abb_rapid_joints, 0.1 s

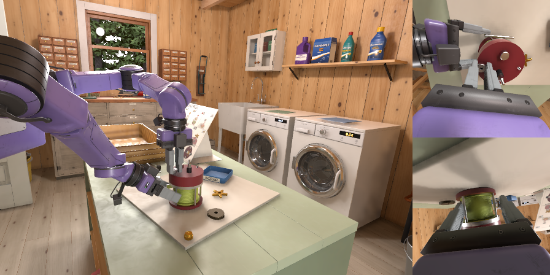R joints 100 -14 50 89 10 53 -76, 492 203 51, 66 49 -56, -60 80 0, 80. L joints 102 46 73 101 67 96 151, 509 190 135, 0 0 -100, 80 61 0, 18. Torso joints 684. Base. Camera 651 -466 394, -7 97 -23, 100 8 4
T_ROB_R: MoveAbsJ [99.7,-14.0,49.5,89.1,9.7,52.6,-76.4], vmax, fine, tool0;
T_ROB_R: g_MoveTo 79.9;
T_ROB_L: MoveAbsJ [101.8,46.5,73.1,101.3,67.2,96.3,151.2], vmax, fine, tool0;
T_ROB_L: g_MoveTo 18.0;
Set_torso [684.4];
Set_base [0.0,0.0,0.0];

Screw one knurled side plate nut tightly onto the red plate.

T_ROB_R: g_MoveTo 70.1;
T_ROB_L: MoveAbsJ [101.9,46.4,72.9,101.3,67.3,96.2,149.2], vmax, fine, tool0;
T_ROB_L: g_MoveTo 0.0;
Set_base [0.2,0.0,0.0];
